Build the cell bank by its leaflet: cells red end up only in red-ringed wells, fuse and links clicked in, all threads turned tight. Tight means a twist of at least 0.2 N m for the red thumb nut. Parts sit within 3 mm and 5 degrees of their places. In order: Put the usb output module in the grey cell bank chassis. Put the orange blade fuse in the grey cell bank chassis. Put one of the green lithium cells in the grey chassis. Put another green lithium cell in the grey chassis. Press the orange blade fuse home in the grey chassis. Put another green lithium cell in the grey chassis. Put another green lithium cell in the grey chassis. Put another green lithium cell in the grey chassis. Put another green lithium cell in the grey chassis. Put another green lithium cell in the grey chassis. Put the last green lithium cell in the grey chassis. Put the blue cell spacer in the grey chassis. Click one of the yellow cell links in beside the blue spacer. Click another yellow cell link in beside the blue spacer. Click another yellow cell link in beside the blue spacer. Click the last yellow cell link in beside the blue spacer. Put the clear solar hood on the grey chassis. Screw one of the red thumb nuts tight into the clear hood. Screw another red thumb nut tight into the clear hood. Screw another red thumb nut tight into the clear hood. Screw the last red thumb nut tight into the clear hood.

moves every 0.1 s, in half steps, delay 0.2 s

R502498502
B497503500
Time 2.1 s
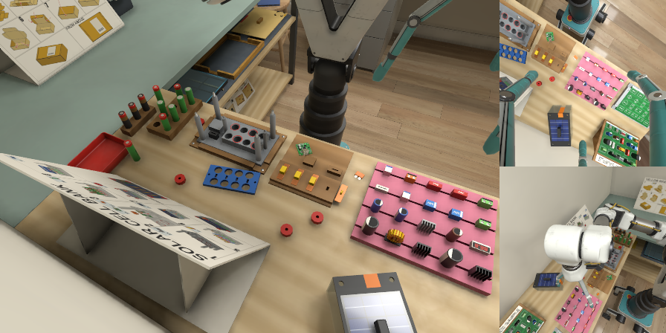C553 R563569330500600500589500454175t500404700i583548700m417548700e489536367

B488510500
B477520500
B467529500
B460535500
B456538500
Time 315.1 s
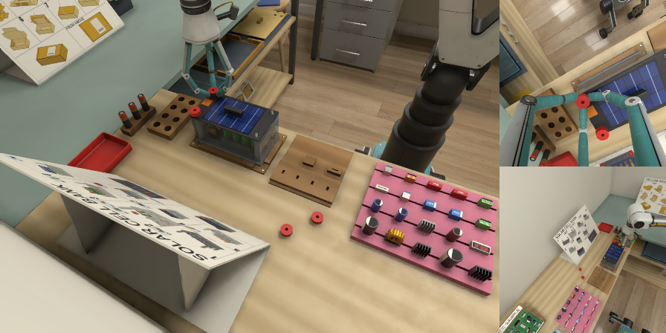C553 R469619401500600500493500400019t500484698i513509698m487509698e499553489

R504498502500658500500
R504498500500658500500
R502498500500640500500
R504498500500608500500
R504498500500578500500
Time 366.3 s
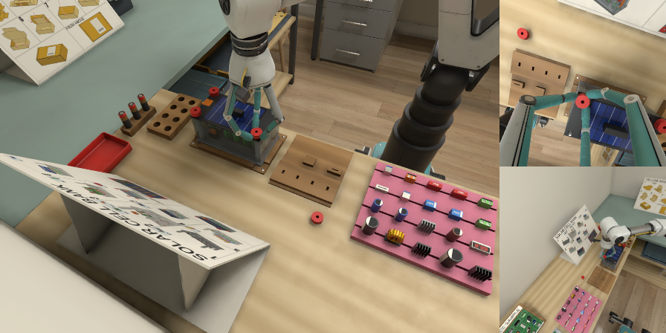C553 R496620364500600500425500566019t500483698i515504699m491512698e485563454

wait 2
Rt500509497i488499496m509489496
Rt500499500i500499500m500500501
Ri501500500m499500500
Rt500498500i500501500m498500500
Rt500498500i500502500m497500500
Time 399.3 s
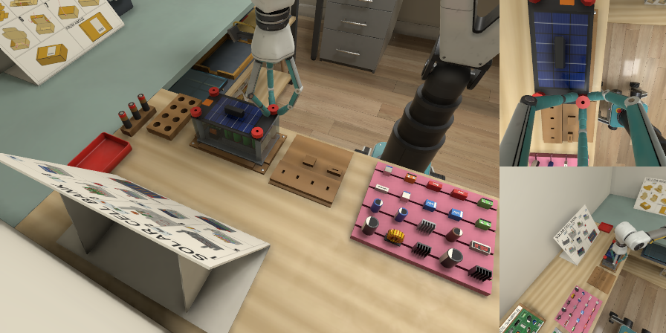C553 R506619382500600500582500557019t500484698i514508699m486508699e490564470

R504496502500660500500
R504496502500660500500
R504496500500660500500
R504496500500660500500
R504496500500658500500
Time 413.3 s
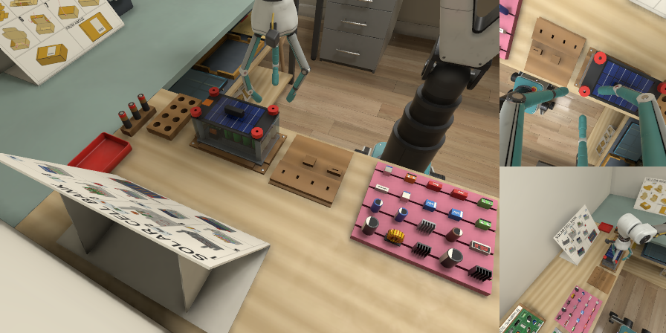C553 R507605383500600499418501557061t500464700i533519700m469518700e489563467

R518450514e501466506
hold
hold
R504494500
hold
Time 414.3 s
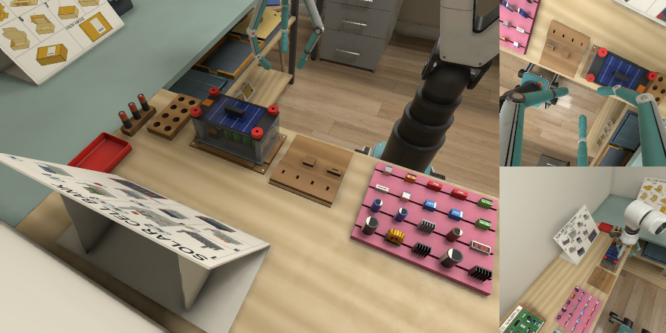C553 R511590386500600500418500557060t500464700i532518700m469518700e488558464

hold
hold
hold
hold
hold
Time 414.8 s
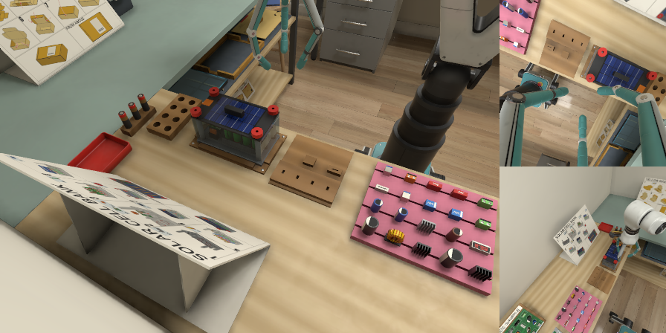C553 R511590386500600500418500557060t500464700i532518700m469518700e488558464

done
